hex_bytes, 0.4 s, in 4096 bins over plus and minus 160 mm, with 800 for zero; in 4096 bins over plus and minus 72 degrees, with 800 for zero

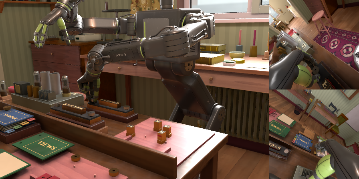R -315 86 1076, 0 100 0, -74 0 -67, 96, tips 15 -12 123, 21 106 124, 4 106 125, -13 107 122, -28 104 102. L -186 326 1110, 0 100 -1, 57 -1 -82, 19, tips 16 -31 124, 24 -66 126, 7 -62 125, -10 -42 56, -22 -41 51. Base. Camera 375, -1 25 97, 100 3 0

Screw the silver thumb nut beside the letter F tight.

7EB80A8078038028000008008008008008008008008008008008008008008008007F87F280F7FA7FDCE3FFF80F8048038008008008008008008008008007FA7F37F28047FC7FF
